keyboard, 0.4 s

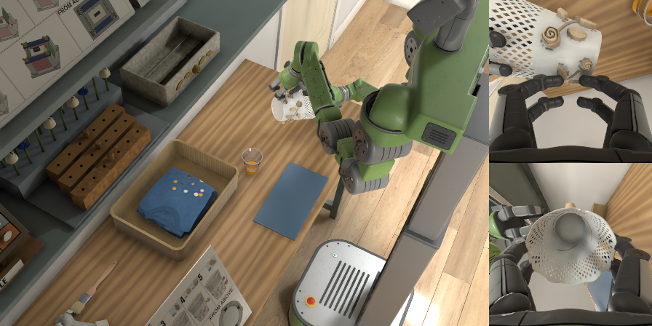R 274 1446 1432, -89 -14 -44, -21 97 12, 112, tips 18 -64 147, 18 64 147, -18 64 147, -18 -62 147. L 185 1375 1416, -19 94 29, -83 0 -55, 20, tips 19 18 131, 18 -17 129, -18 -18 130, -18 18 130. Base. Camera 1606, 2 78 62, 100 -3 0

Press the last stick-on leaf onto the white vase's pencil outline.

R> x15 L> d8 r2 w3
